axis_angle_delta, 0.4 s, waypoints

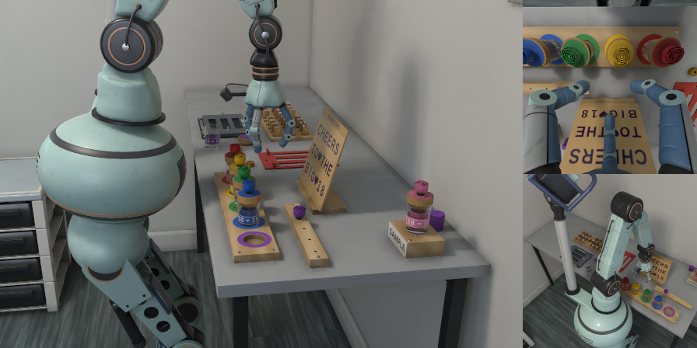R 266 -56 151, 0 -1 -100, 51 86 -1, 67, tips 0 -42 146, 36 21 147, -36 21 147. Base. Camera 37 -1360 594, 16 92 -37, 99 -17 1

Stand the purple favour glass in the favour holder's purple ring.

position: 1.5 14.9 -0.8; rotation: 0.97 -0.23 0.00 0.6; gripper: 6.7; thumb: 0.0 0.0 0.0; index: 0.0 0.0 0.0; middle: 0.0 0.0 0.0
base: 0.0 0.0 0.0
